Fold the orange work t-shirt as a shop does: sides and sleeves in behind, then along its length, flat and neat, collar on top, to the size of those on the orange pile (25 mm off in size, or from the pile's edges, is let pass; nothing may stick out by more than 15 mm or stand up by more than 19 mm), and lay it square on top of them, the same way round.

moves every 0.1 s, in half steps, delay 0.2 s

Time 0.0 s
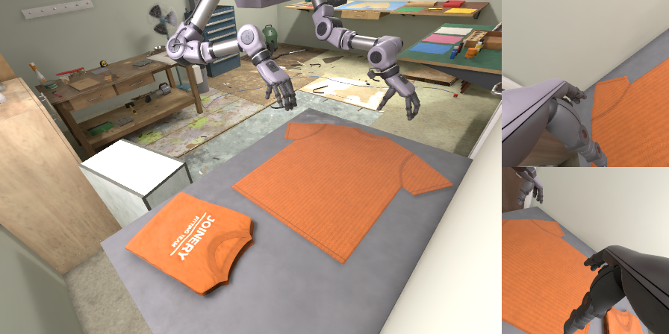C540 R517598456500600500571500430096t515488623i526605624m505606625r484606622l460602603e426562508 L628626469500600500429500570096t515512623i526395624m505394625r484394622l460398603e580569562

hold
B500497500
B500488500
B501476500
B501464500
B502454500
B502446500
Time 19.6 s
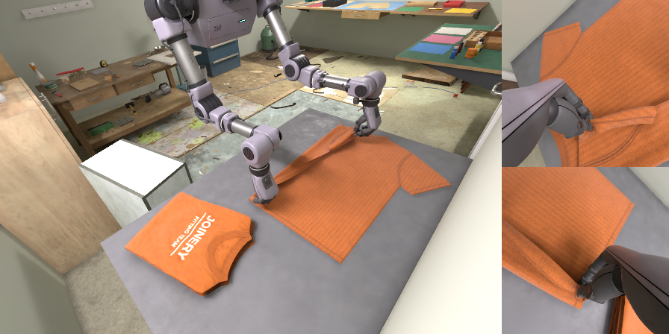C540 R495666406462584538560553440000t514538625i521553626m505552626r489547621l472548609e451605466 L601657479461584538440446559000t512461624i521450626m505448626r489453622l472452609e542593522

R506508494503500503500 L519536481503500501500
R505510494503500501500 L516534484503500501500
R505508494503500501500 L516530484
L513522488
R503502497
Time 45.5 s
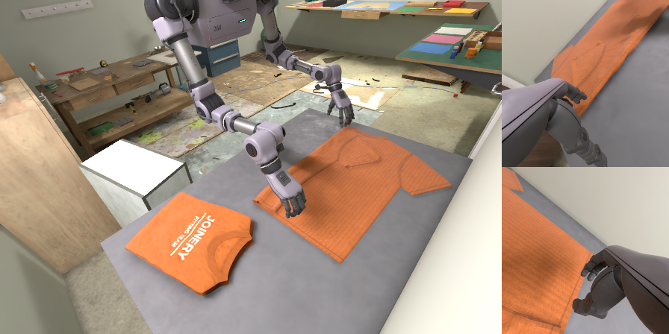C540 R518655384500600500571500429044t515517624i523576625m505576625r487577622l466577610e452605465 L592663528497600506459493591096t515512623i526396625m505394625r484393622l460398603e524598598

hold
hold
hold
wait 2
L506498486500498500500t500493502i500501501m500501500r500502500l500501501
L512498471500494500500t500490502i500505501m500505500r500505500l501504502
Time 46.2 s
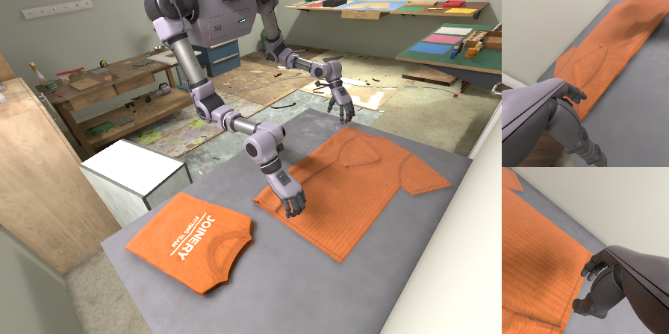C540 R518654384500600500571500429044t515517624i523576625m505576625r487577622l466577610e452605465 L592659528497600506458493590096t515512623i526396625m505394625r484393622l460398603e524597600

L517496455499494498500t500488501i499508500m500508500r501508500l501506503
L519496452499494498500t500488500i499509500m500510500r501509500l502507503
L521494447497492499500t500490500i499510500m500511500r501510500l501505503
L522494445497490499500t500490500i499510500m500511500r501510500l501505502
L524494438497490499500t500490500i499511500m500511500r501511500l501506503
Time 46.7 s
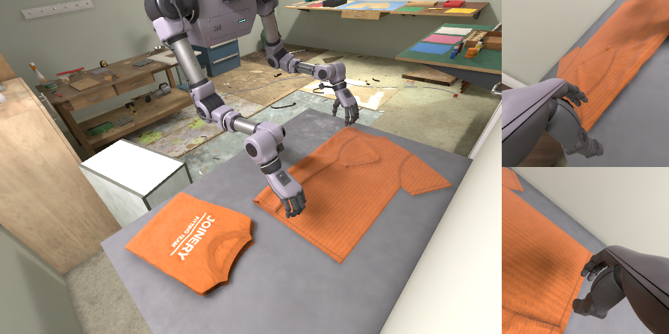C540 R518654384500600500571500429044t515517624i523576625m505576625r487577622l466577610e452605465 L596658517497600505452494588074t515496625i525408626m505405625r485405622l462406607e524603587

L526494435499490498500t500494500i499510500m500511500r501511500l502508502
L527494433499490498500t500496500i500505500m500511500r501511500l502510501
L526494431499490498500t500497500i500505500m500505500r500504500l502510500
L528494428497490499500i500504500m500504500r500504499l501504500
L528492428497490499500t500497500l501504500
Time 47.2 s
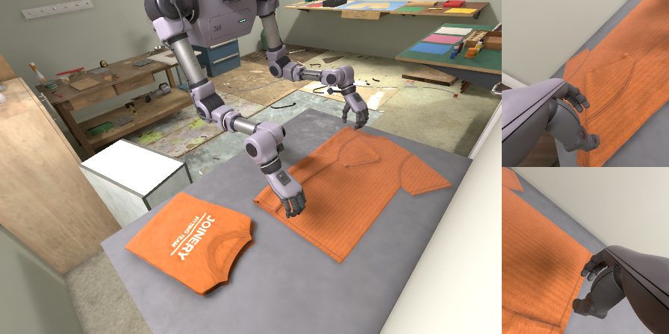C540 R518654384500600500571500429044t515517624i523576625m505576625r487577622l466577610e452605465 L603657500498600504444496583050t515486625i523421626m505421625r486421622l465419609e526607566

L528492430497490499500t500497500i500503500m500502500
L526494431499490498500t501486498i499508499m500505499r500501500
L526494431499490498500t500499500i500501500m500501500
L527492433497490497500i500498500
L526494437497490499500
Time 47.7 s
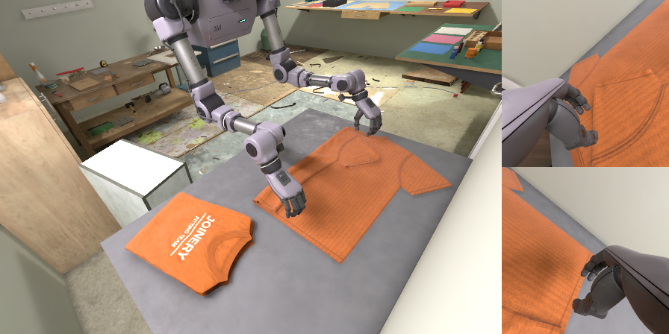C540 R518655384500600500571500429044t515517624i523576625m505576625r487577622l466577610e452605465 L610656483498600502438497578035t516477624i523428625m505426625r487423621l466423609e530606549

L524494442499490498500m500499500
L521494447499492498500i500499500
L518494450497494499500
L516496457497494499500
L516496464499494498500
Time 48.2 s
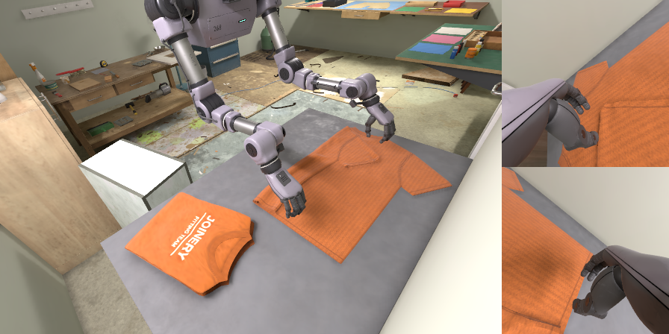C540 R518654384500600500571500429044t515517624i523576625m505576625r487577622l466577610e452605465 L617654467499600501431499573043t515482625i523424625m505424625r487423621l466423609e535600533

L508498479
hold
L498502501
hold
B501501500
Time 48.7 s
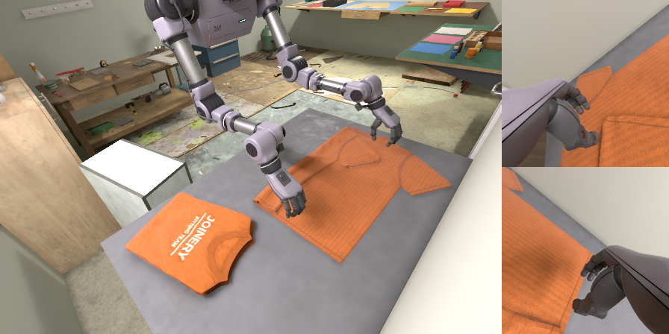C540 R518655384500600500571500429044t515517624i523576625m505576625r487577622l466577610e452605465 L619653461500600500429500571043t515482625i523424625m505424625r487423621l466423609e538597526

B508501500
B520500500
B534499500
B547500500
B556500500
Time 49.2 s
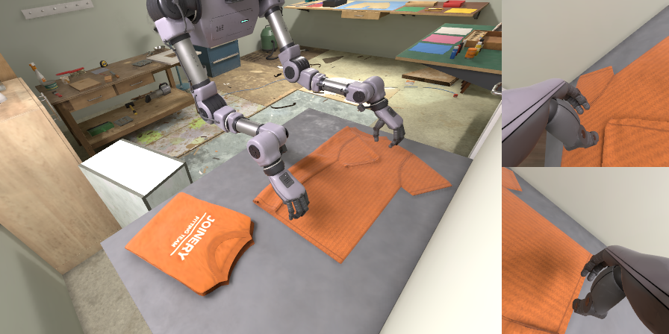C540 R523655379500600500571500429044t515517624i523576625m505576625r487577622l466577610e458605460 L624654456500600500429500571043t515482625i523424625m505424625r487423621l466423609e543597521

B562500500
B562500500
B559500500
B553500500
B542500500
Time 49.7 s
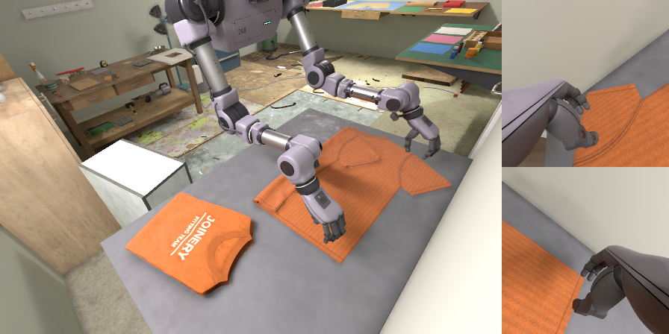C540 R544654359500600500571500429044t515517624i523576625m505576625r487577622l466577610e475605442 L644653436500600500429500571043t515482625i523424625m505424625r487423621l466423609e561597503

B530500500
B515500500
hold
hold
hold
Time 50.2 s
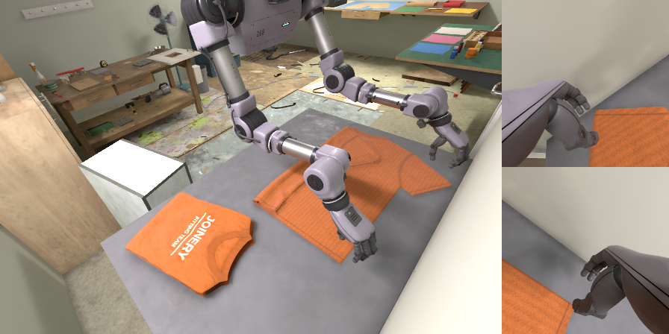C540 R556654346500600500571500429044t515517624i523576625m505576625r487577622l466577610e490604428 L657653423500600500429500571043t515482625i523424625m505424625r487423621l466423609e576597489

hold
hold
hold
R498502501 L500502500t500499500i500501500m500501500r500501500l500501500
R495508504t500503500i500497500m500497500r500497500l501497500 L499508498
R492516509t501510499i500495500 L501518496
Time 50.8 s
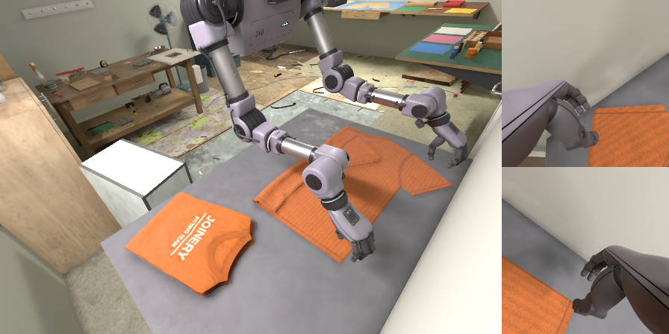C540 R555655347500600500571500429044t515517624i523576625m505576625r487577622l466577610e490605428 L656653424500600500429500571043t515482625i523424625m505424625r487423621l466423609e575597489

R487524512t500501500i500499500m500499500r500499500l500500499 L500526494
R486528515t500504500i500497500m500498500r500499500l500499500 L500532494
R486530515t500497501i500501500m500499500 L500532494
R486528515 L500532494
R487524512t500498500i500501500 L502528493
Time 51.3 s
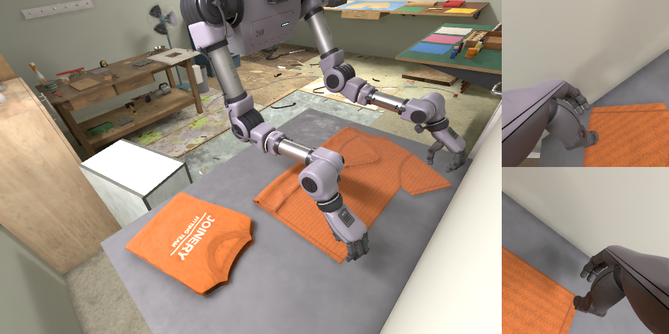C540 R553659349500600500571500429036t515522624i523573625m505574625r487574622l466575609e487605430 L656659423500600500429500571042t515481625i523425625m505425625r487424621l466424609e576596488

R488520510 L501522496
R494512506 L501512497
hold
hold
L500500500
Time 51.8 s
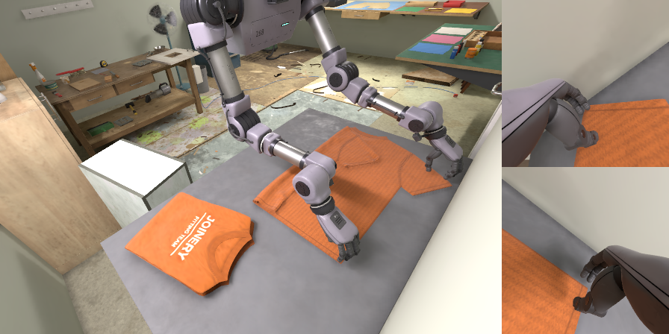C540 R550665352500600500571500429037t515521624i523573625m505573625r487574622l466574609e485606433 L657665422500600500429500571042t515481625i523425625m505425625r487424621l466424609e578594485

R500502500
R499506498 L499506498
R499510498 L501510497
R499514498 L503514497
R497516499 L505516496
R497518499 L505518496
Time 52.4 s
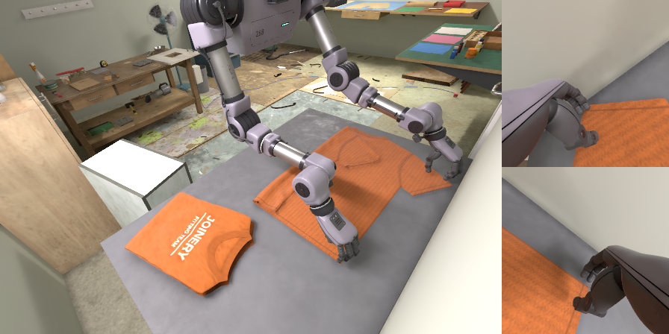C540 R550666352500600500571500429037t515521624i523573625m505573625r487574622l466574609e485606432 L657667421500600500429500571042t515481625i523425625m505425625r487424621l466424609e579593484

R497518497 L503518497
R499516496 L503516497
R499514498 L501512497
L502506499
L500504500
